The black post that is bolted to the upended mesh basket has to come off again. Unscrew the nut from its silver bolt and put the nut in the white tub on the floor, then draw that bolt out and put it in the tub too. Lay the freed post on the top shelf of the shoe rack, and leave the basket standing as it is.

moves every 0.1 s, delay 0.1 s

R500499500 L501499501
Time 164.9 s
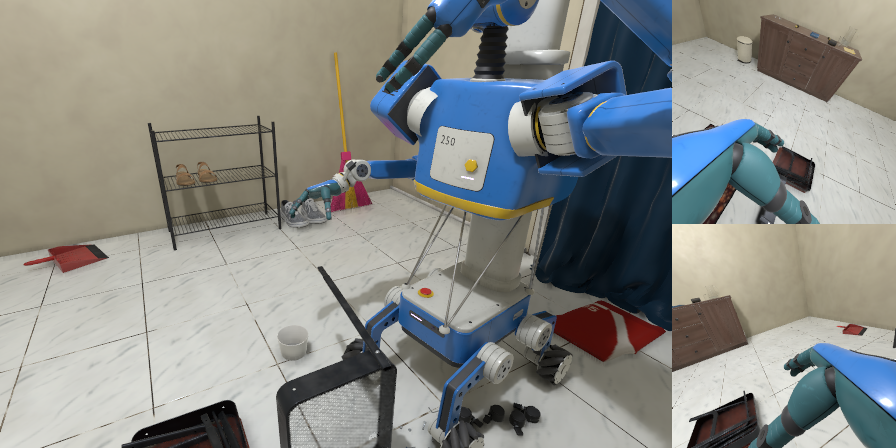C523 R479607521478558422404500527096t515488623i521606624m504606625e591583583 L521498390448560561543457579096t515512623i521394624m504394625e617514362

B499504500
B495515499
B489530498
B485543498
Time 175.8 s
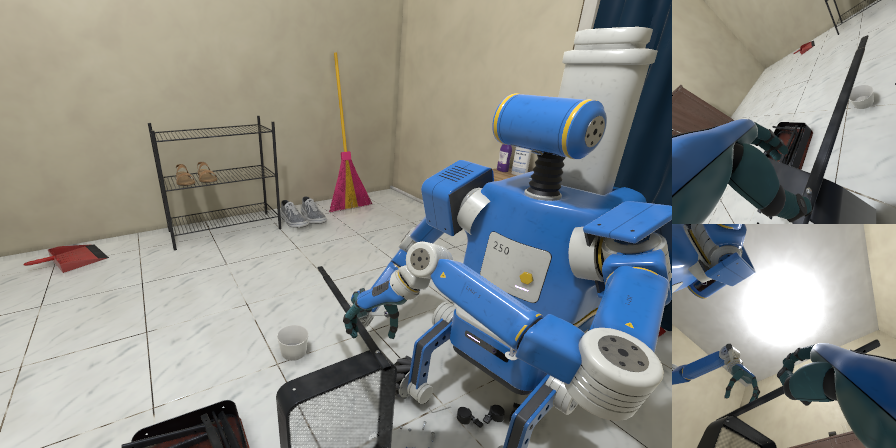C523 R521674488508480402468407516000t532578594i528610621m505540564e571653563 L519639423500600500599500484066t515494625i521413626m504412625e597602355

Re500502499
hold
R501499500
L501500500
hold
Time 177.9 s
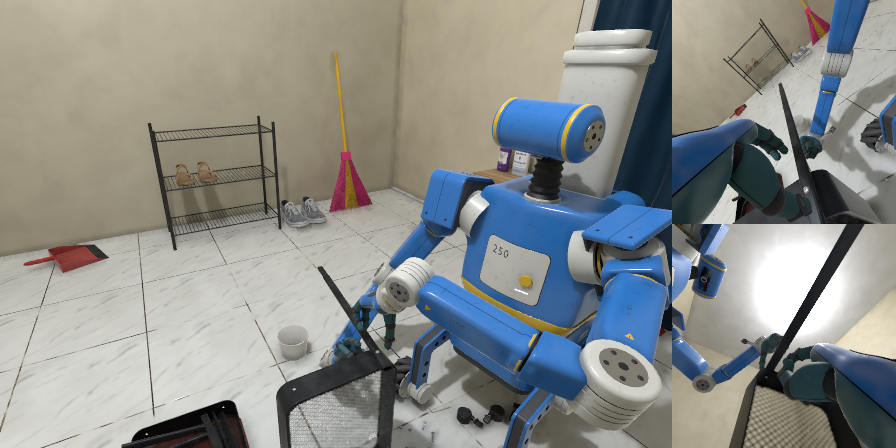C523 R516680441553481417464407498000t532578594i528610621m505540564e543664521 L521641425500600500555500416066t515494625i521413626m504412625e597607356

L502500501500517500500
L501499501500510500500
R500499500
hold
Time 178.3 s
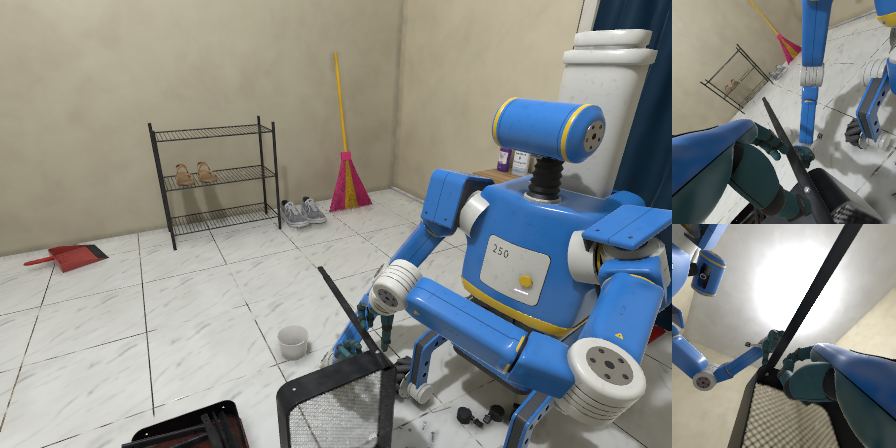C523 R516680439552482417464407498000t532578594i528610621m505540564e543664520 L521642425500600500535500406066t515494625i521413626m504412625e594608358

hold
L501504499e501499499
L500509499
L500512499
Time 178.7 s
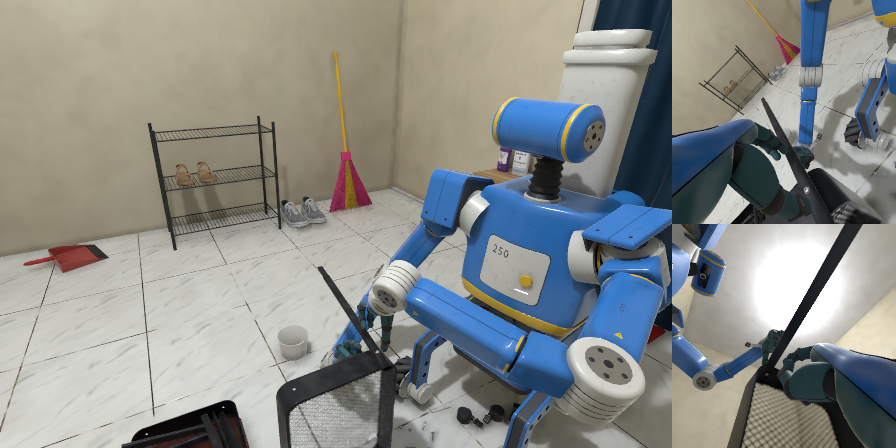C523 R516680439552482417464407498000t532578594i528610621m505540564e543664520 L521643425500600500535500406066t515494625i521413626m504412625e595608358

L500512499
L501511499
L501510500
L501508500
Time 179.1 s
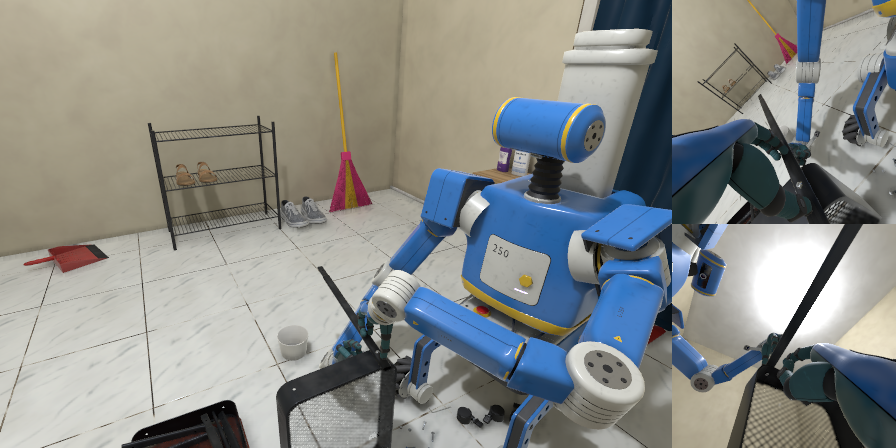C523 R516680439552482417464407498000t532578594i528610621m505540564e543664520 L521648425500600500535500406066t515494625i521413626m504412625e595610358

L500507500
L500508500
L501510500t499499500
L501511499
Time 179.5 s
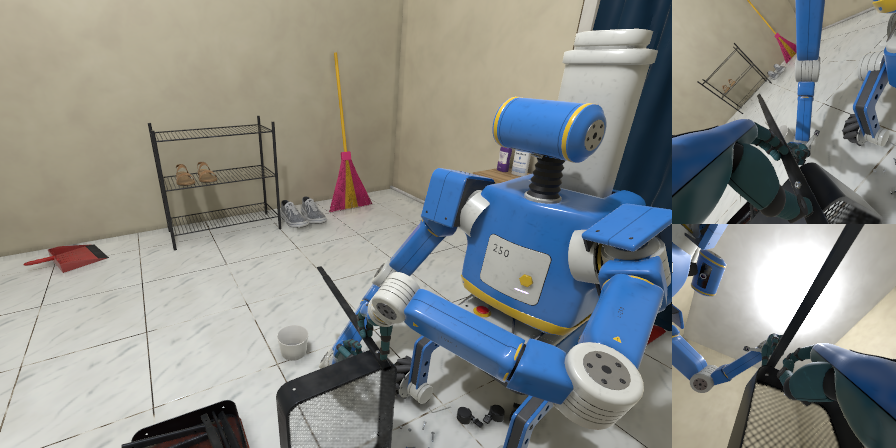C523 R516680439552482417464407498000t532578594i528610621m505540564e543664520 L521648425500600500535500406067t516495625i521414626m504413625e595611359

Li500499500
Lt499498500
Li500498499
hold
R502497496 L501512499t498498500
R506494489 L501514499t498497500
R509492483 L501515499
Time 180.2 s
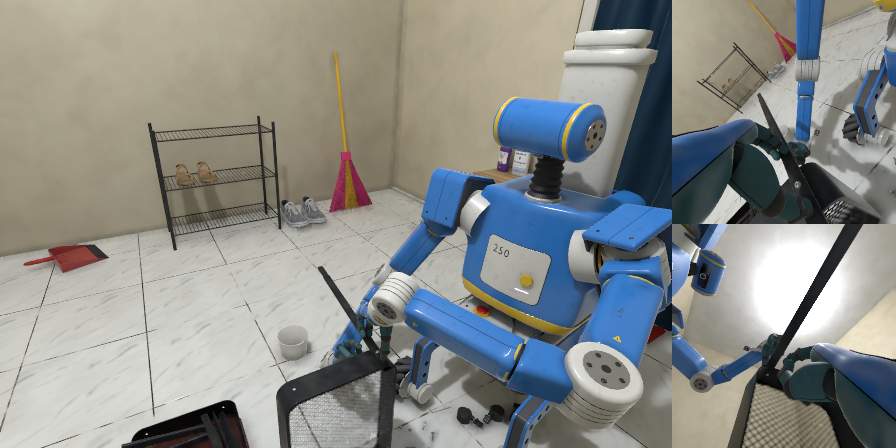C523 R516679438552482417465407498000t532578594i528610621m505540564e543664520 L521649425500600500535500406067t516495624i521413625m504413625e595611359

R511493480
R511494481 Lt498496500i500499501
R510495481
R510494483 Li499499501
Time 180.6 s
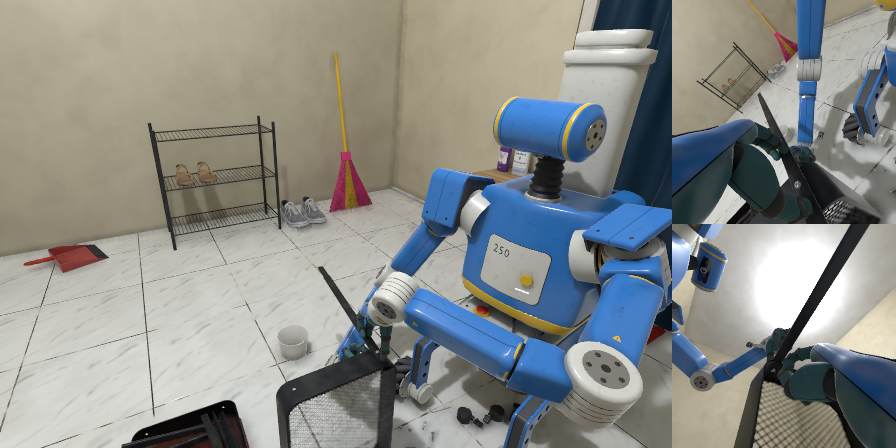C523 R520677432552482417465406498000t532578594i528610621m505540564e545665519 L521649425500600500535500406068t516495624i521413625m504412625e595611359

R508494485 Lt498496501m500501500
R507494488
R505495492 Lt498495501
R503495495
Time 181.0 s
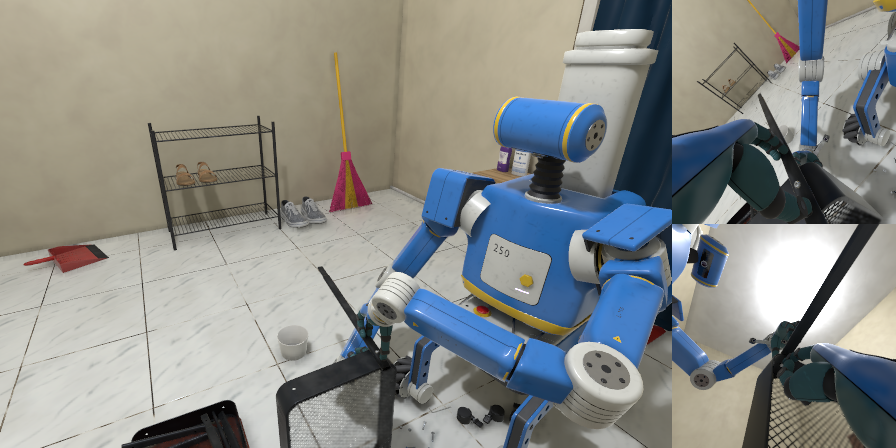C523 R523674426552482417465406498000t532578594i528610621m505540564e546665518 L521649425500600500535500406067t515495624i521413625m504413625e595611359

R502496496
R502496496
R503497495 Li500499500
R503498494i501502499
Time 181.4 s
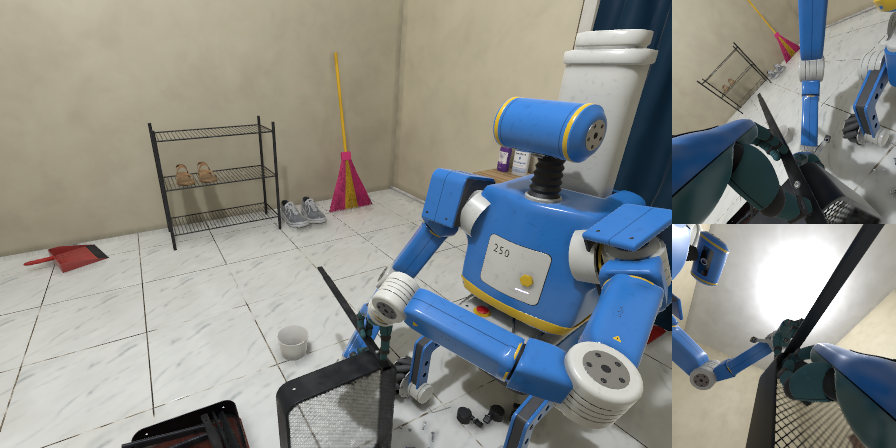C523 R525673423552482417464407498000t532578594i528608622m505540564e546666518 L521649425500600500535500406067t516495624i521413625m504413625e595611359

R504498493i502503499 Lt497494500
R504497493
Ri502503499
L501515499500496500500t497492501i500498501
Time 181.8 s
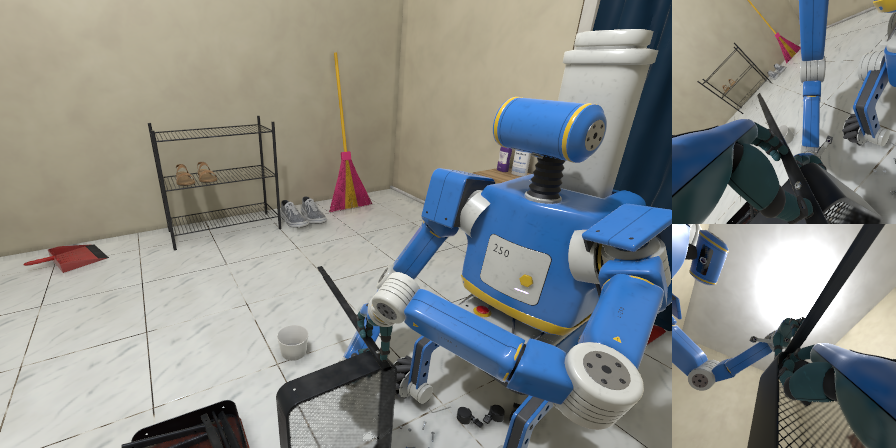C523 R525673423552480417463407499000t532578594i528608622m505540564e547666517 L521649425500600500535501406067t516496624i521414625m504413625e595611359

Ri502504499 L500515499500489500500
L499515498500483500500t497491500i500497500m500499500
Ri503505498 L498516498500480499500t499495500i500498500
L498516498500480499500t501494500i499502500m500501500
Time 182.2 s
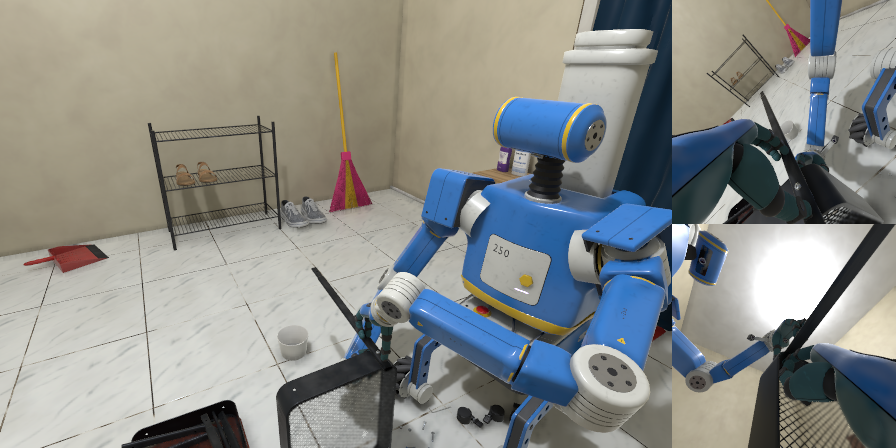C523 R525673422551480417463407500000t532578594i528608622m505540564e547666517 L521648425499600501546501411067t513496625i522414626m504413625e597611357

L499515497500480499500t502490500i499505500m500503500
L499515496499480500500
Ri503506498 L500515497499479499500t503490501i499503500e505500496
L500516497499479499500t503492500i499501500m500499500
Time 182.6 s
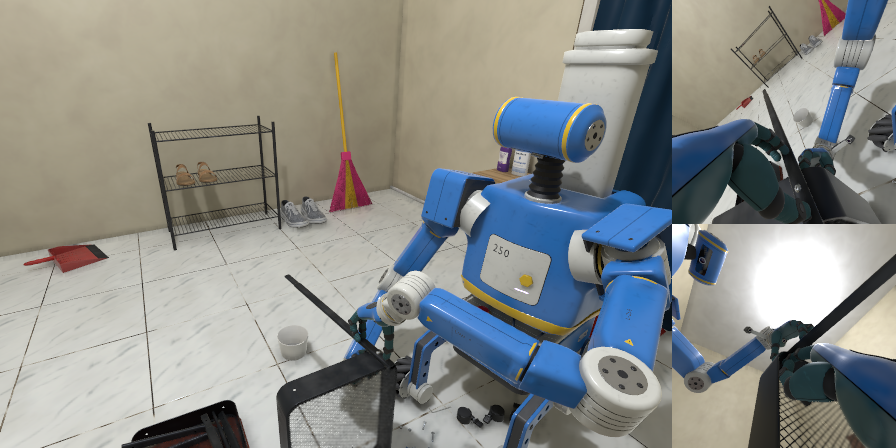C523 R525673422551480417463407500000t532578594i528608622m505540564e547666517 L520648425499600501567501426066t513497624i522416625m504415625e599611355

Ri503506497 L500516496500479499500t503493501i499500501
L500516496500479499500t503494501i499499501
Ri504507497 L501515496500479499500t503495501i499498501m500499500
L501516496499479499500i499498500
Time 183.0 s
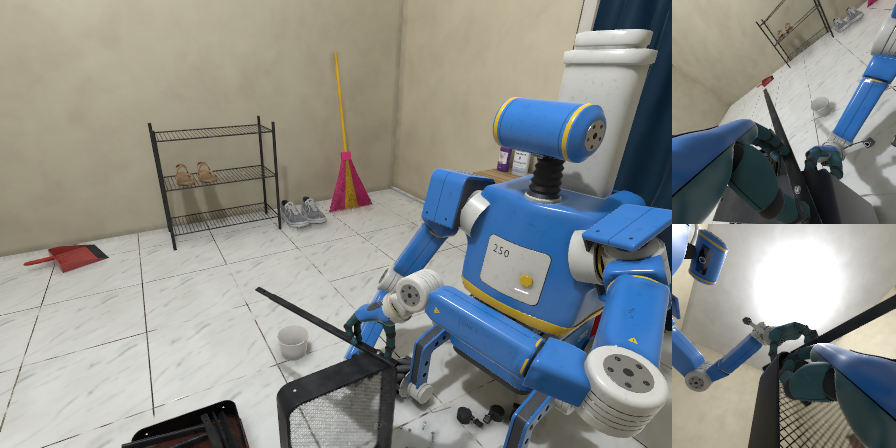C523 R525673422552480417463407499000t532578594i528608622m505540564e547666517 L519648424499600501585502447066t512496624i522416625m504414625e600609354

Ri504506498 L501516497499479499500t503496500m500499500
Ri504507497 L501516497500479499500t504497500i499498500
L502516497500479499500
Ri504508496 L502515496500479499500
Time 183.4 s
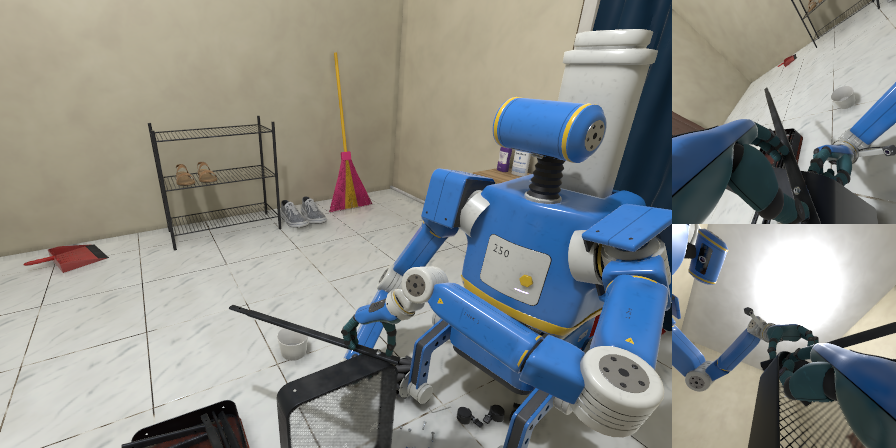C523 R525673422552480417463407499000t532578594i529608622m505540564e547666517 L518649423499600501595501470067t510496624i522416625m504414625e599610355

L503515497500479499500i499498500
L503515497500479499500
L503515497500479498500t505498501
R501498499 L502515498499483499500
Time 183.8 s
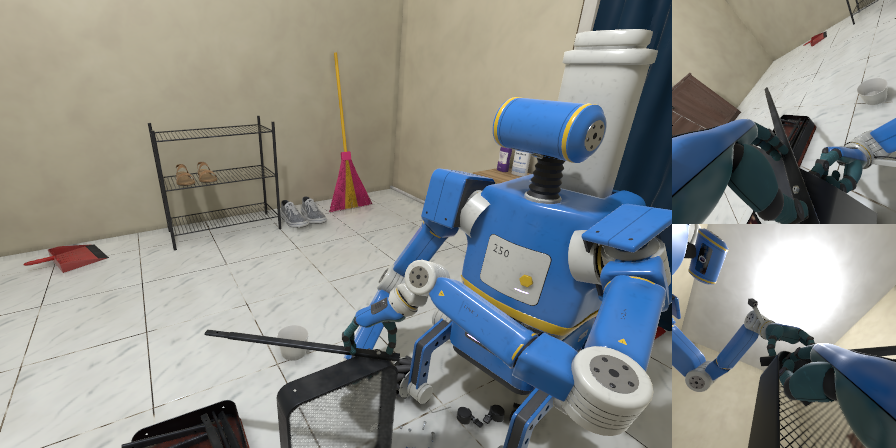C523 R525673422552481417463407499000t532578594i529609621m505540564e547666517 L518649422499600501600501497066t510495623i521414625m504413625e597612357

R499499501
R498501504 L503515499
R497502506
R495504509
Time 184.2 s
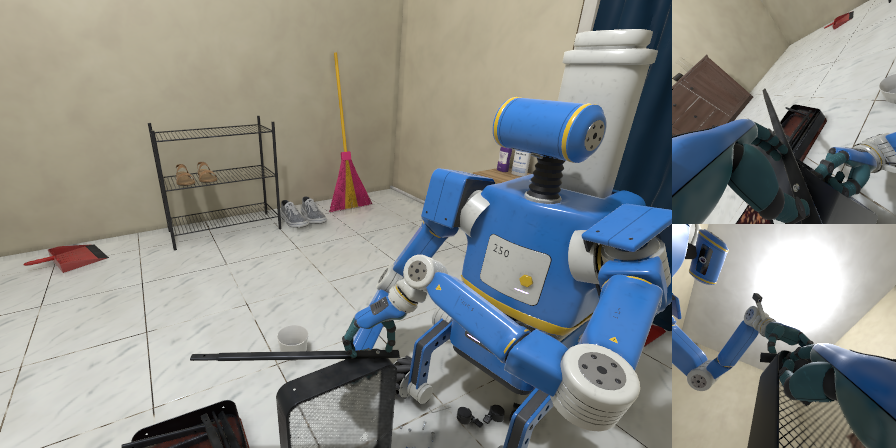C523 R525673423552481417464407499000t532578594i529610621m505540564e546666517 L518649422499600500599501511066t513494624i521413625m504413625e595612359

R494506511i502506498 L503515499500499500500
R495505509i501505498
R497503505
Ri498496502
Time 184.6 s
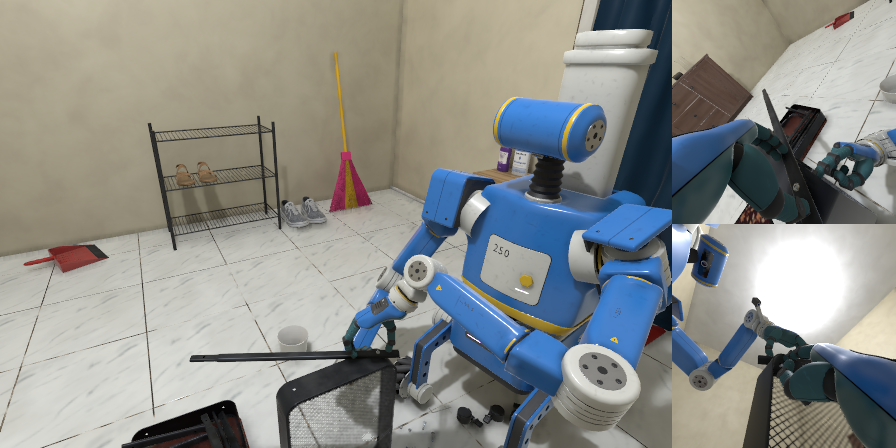C523 R523675426552482417464407498000t532578594i532617618m505540564e546665518 L518649422499600501599500511066t513494624i521412625m504413625e595613359

Ri497493503
hold
hold
hold
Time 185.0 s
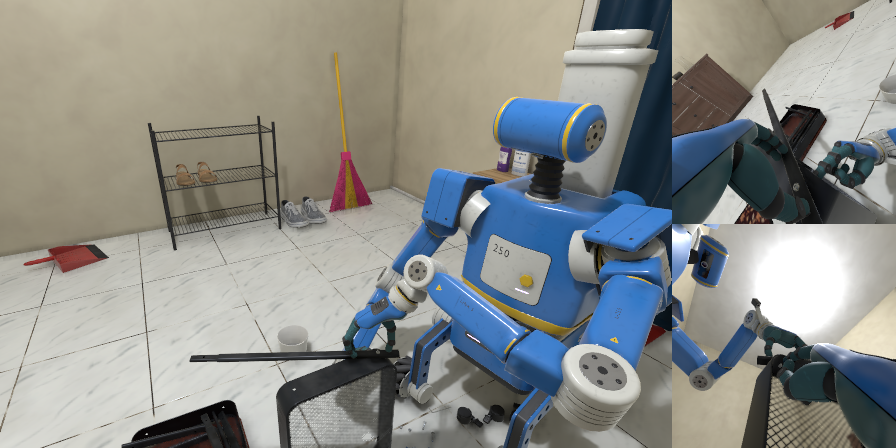C523 R523675427552482417465407498000t532578594i529611621m505540564e546665518 L518649422500600501599500511066t513494624i521412625m504413625e595613359

R499501500
hold
hold
R500501499
hold
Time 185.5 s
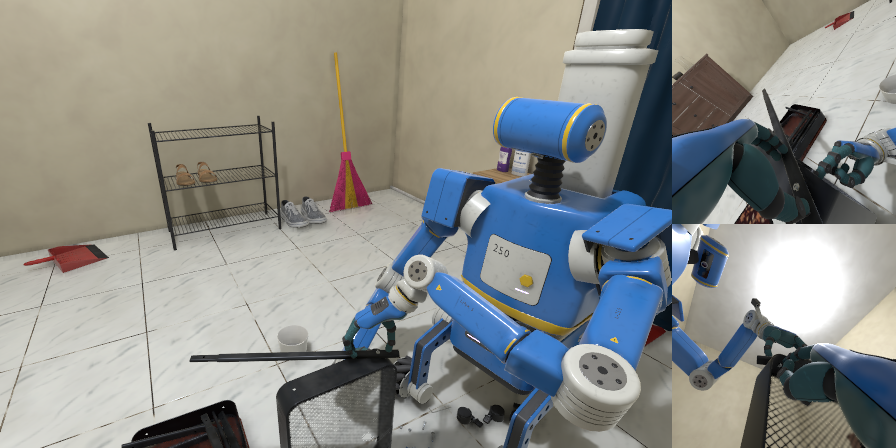C523 R523676427552482417465407498000t532578594i529610621m505540564e545665518 L518649422500600501599500512066t513494624i521412625m504413625e595613359

hold
R495502509 L503515500499507500500
R490504519 L503515501499515500500e509500492
R488506525 L503515502499520500500e511501491
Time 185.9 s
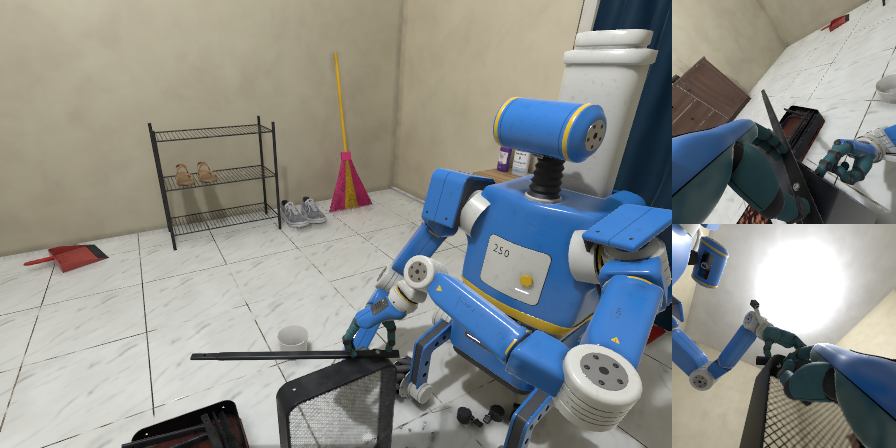C523 R521676428552482417465406498000t532578594i529610621m505540564e545665517 L518649422500600501600500506066t514494624i520412625m504413625e595612359

R491505525 L503515502500521500500e511501491
R499504524 L503515502500521500500e510504493
R507503524 L503515501500521500500
R513502524 L503515501500521500500
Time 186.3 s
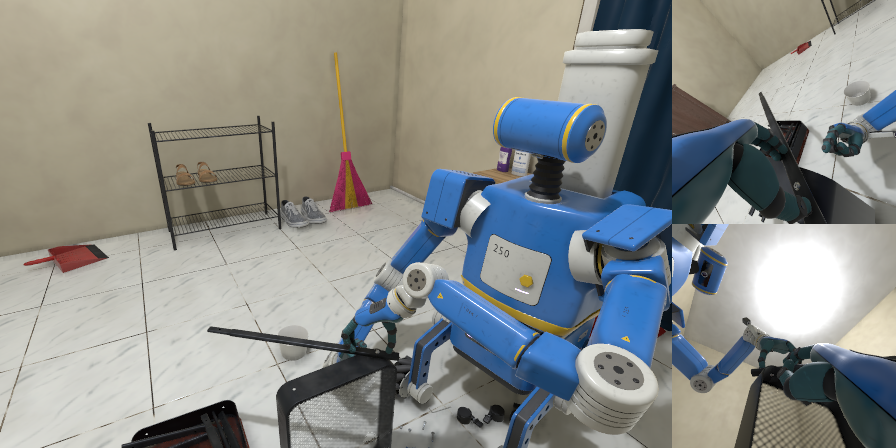C523 R519678438552482417465406498000t532578594i529610621m505540564e545664522 L518649423500600501598500478066t515494624i520412625m504413625e598610356

R516501524 L503515501500521500500
R517501524 L503515501500521500500
R517501523 L504515501500521500500
R517501523 L504515500500521500500
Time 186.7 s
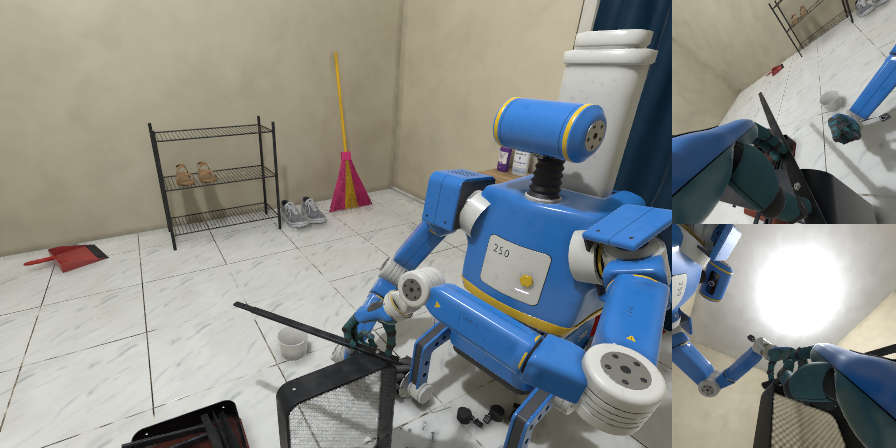C523 R525679448552482417465406498000t532578594i529610621m505540564e549664532 L519649424500600500588500452067t515494624i520412625m504413625e599609355

R518500524 L504515500500521500500
R518500524 L504515500500521500500
R517501523 L504515501500521500500
R517501523 L504515501500521500500
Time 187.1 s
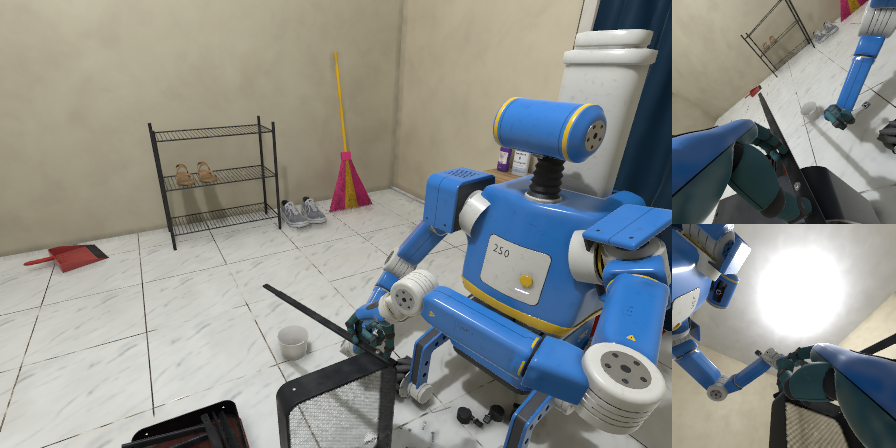C523 R532679457552482417465406498000t532578594i529610621m505540564e554663542 L519649425500600500571500430067t515494624i520412625m504413625e599608355

R516500522 L505515500501520500500
R511500515 L504515499501514500500
L503514499
L502511499
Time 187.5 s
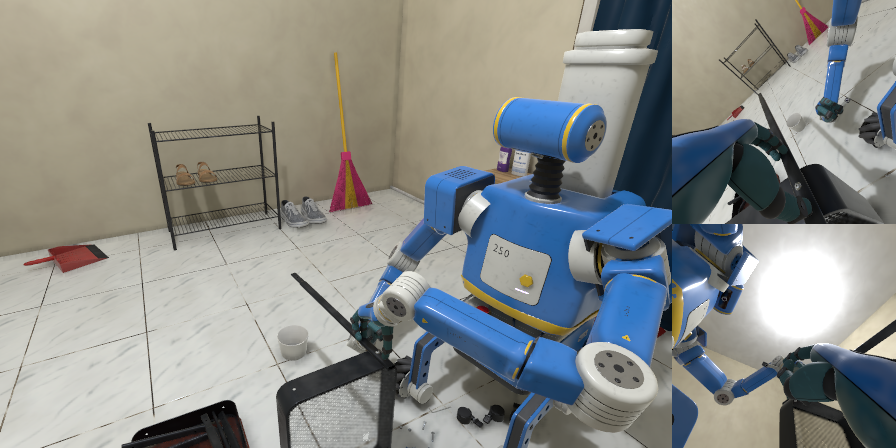C523 R537679464552482417465406498000t532578594i529610621m505540564e559661549 L520649425499600500555500416067t516495624i520412625m504413625e597609356

L503508499500500499500
L503502499
L503496499
L502488499
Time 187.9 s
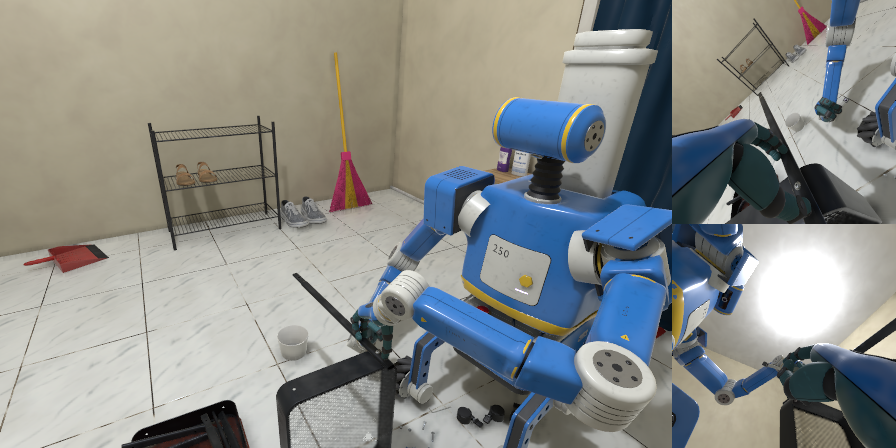C523 R537679464552482417464407498000t532578594i529610621m505540564e559661549 L520649425500600499555499416066t515493624i520412625m504413625e597609356

L501481500
L501484500
L501492500
hold
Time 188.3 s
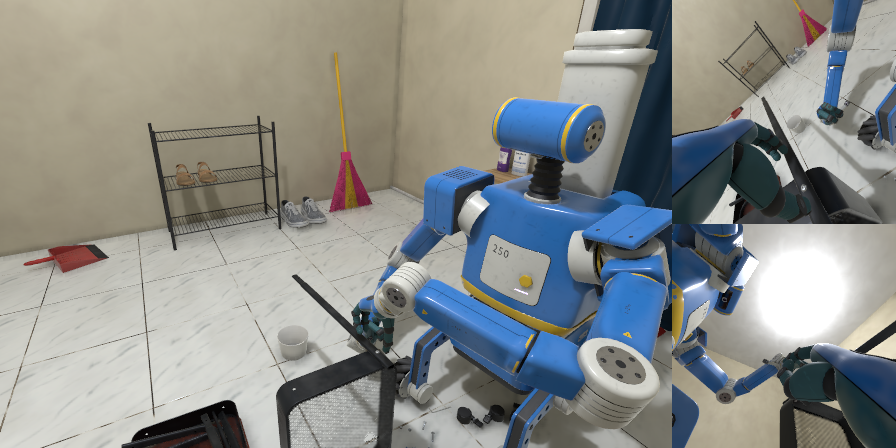C523 R537679464552482417464407498000t532578594i529610621m505540564e559661549 L521644425500600500554500416065t515493624i521413625m504413625e597607356

hold
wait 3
L500500500
R501498500
hold
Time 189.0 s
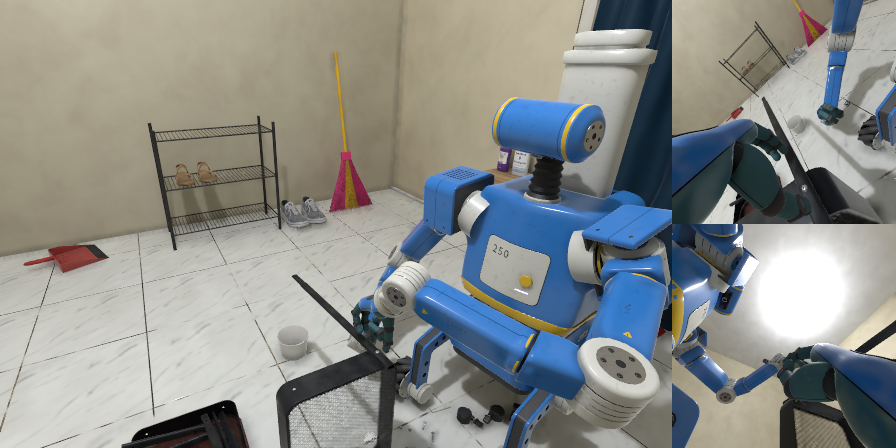C523 R537679464552482417464407498000t532578594i529610621m505540564e559661549 L520643425500600500554500416065t515493624i521413625m504413625e597606356

hold
hold
R500498500 L501498500e501497499
R500494500e501496499 L501494500e500492499
R500488500e501490499 L500487500e500487499
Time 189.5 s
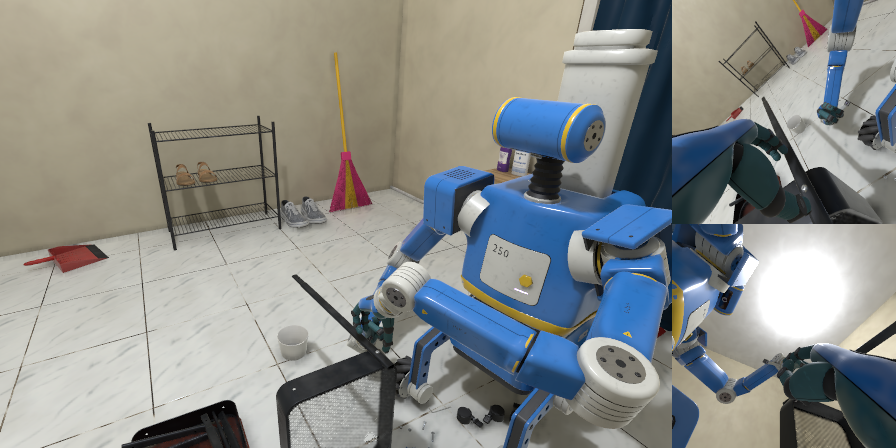C523 R537679464552482417464407498000t532578594i529610621m505540564e559661549 L520643425500600500554500416065t515493624i521413625m504413625e597606356

R501481500e500483499 L500481500e500482500
R501475500e500477500 L500475500e500478500
R501471500e500475502 L501471500e500475500
R500470500e500475503 L501470500e500474500
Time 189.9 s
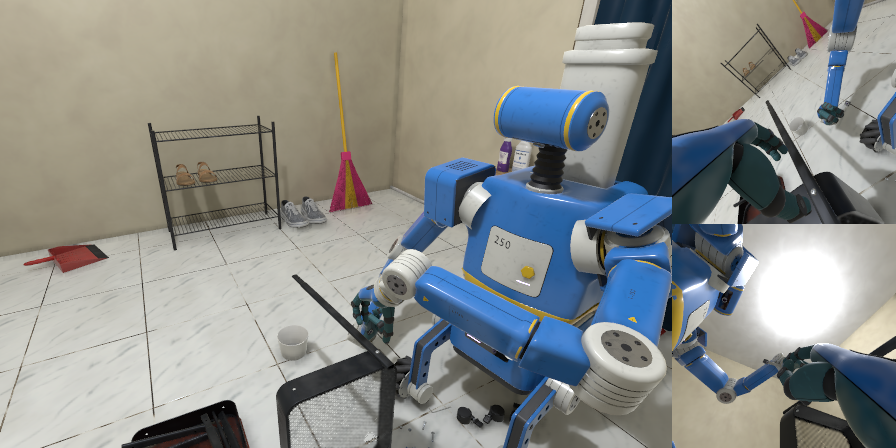C523 R537671464552481417464407498000t532578594i529610621m505540564e559655549 L520636425500600500554500416065t515493624i521413625m504413625e597599356

R500473500e500476501 L501472500e500476500
R500475500e500477499 L501475500e500477500
R501476500e500477499 L501476500e500477500
R501475500e499477499 L501475500e500477500
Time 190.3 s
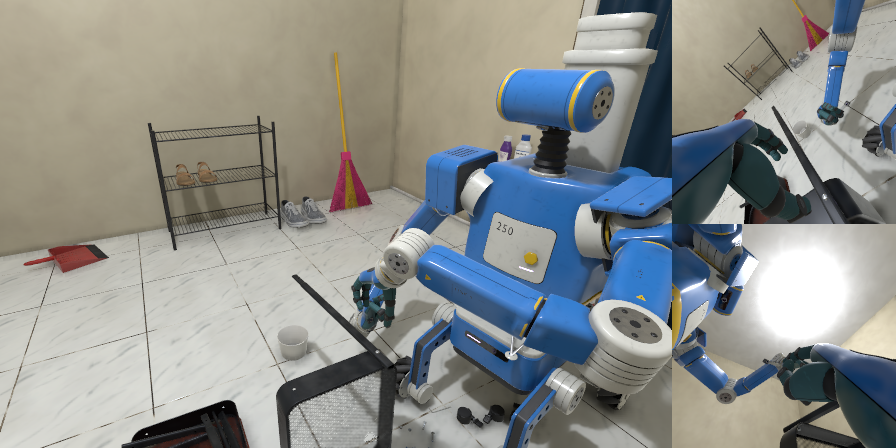C523 R537661464552482417464407498000t532578594i529610621m505540564e559645550 L520625425500600500554500416065t515493624i521413625m504413625e597590356

R501475500e499477500 L501475500e500477500
R500476500e500478499 L500477500e500478500
R500476500e500478499 L500477500e500478500
R500476500e500478499 L500476499e500478500
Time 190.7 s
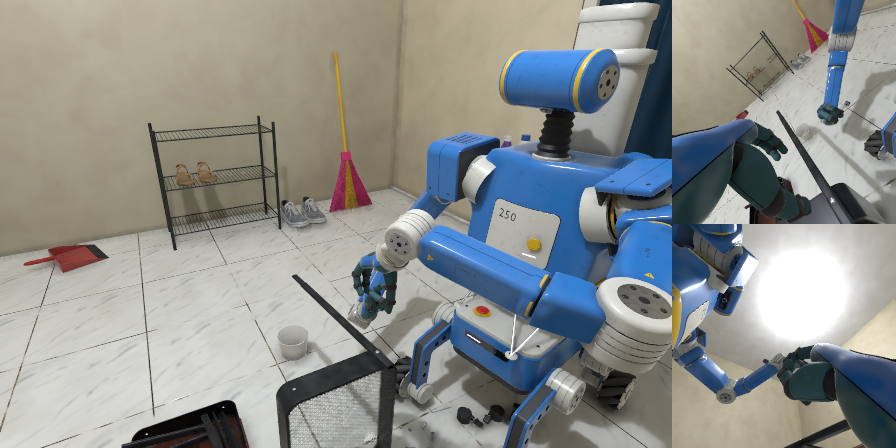C523 R537652464552482417464407498000t532578594i529610621m505540564e559636550 L520616425500600500554500416065t515493624i521413625m504413625e597580356

R501476500e499477499 L501475500e500477500
R501475500e499477499 L501475500e500477500
R501475500e500477499 L501476500e500477500
R500475500e500477499 L501475500e500477500
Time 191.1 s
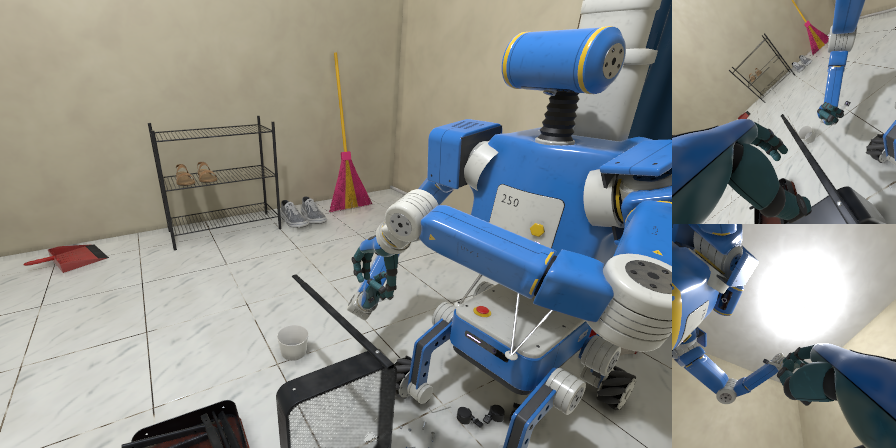C523 R537643464552482417464407498000t532578594i529610621m505540564e559627550 L520607425500600500554500416065t515493624i521413625m504413625e597571356

R501476500e500478499 L501476500e500477500
R500477500e499478498 L501477500e500478500
R501481500e499479496 L501481500e501480500
R501486500e499484495 L501486500e501485500
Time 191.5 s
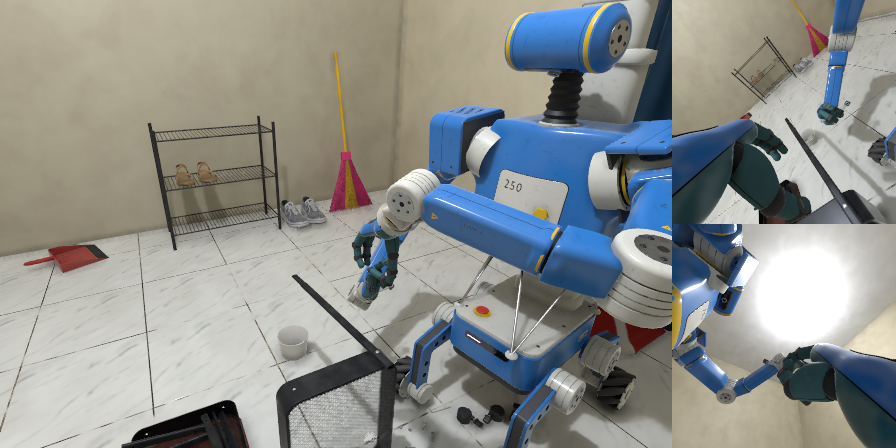C523 R537634464552482417464407498000t532578594i529610621m505540564e559618550 L520598425500600500554500416065t515493624i521413625m504413625e597562356

Le501493500
hold
hold
hold
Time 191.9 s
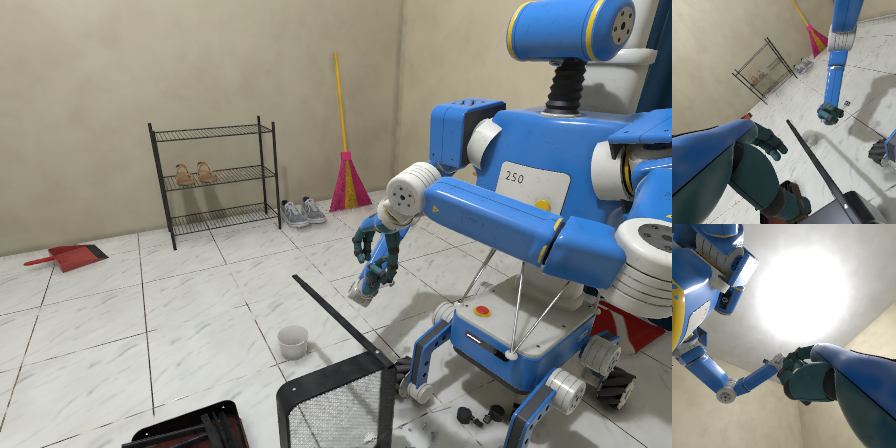C523 R537632464552482417464407498000t532578594i529610621m505540564e559614549 L520597425500600500554500416065t515493624i521413625m504413625e597559356

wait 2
Rt500499502m500500501
Rt500486515i498499502m500498511
Rt495459530i495497503m500508538
Rt489432530i493496503m499536556
